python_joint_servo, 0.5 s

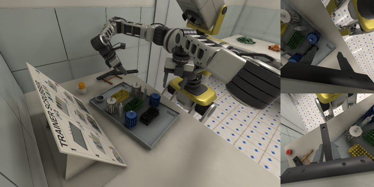R joints 94 65 -97 113 -57 101 -112, 285 -246 112, -56 17 -81, 30 95 -1, 23. L joints 105 22 -81 138 -70 89 -21, 210 50 161, 0 0 -100, -68 73 0, 68. Torso joints 356. Base. Camera 664 355 511, -51 -60 -61, -79 61 7
right.servo_j([1.644, 1.128, -1.685, 1.975, -0.990, 1.770, -1.946])
right.gripper.move(0.023)
left.servo_j([1.836, 0.390, -1.414, 2.405, -1.217, 1.555, -0.359])
left.gripper.move(0.068)
torso.move(0.356)
base.move(0.000, 0.000, 0.000)

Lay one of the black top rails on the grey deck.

right.servo_j([1.728, 1.114, -1.665, 2.299, -0.986, 1.171, -0.968])
right.gripper.move(0.000)
left.servo_j([1.835, 0.390, -1.415, 2.406, -1.219, 1.554, -0.359])
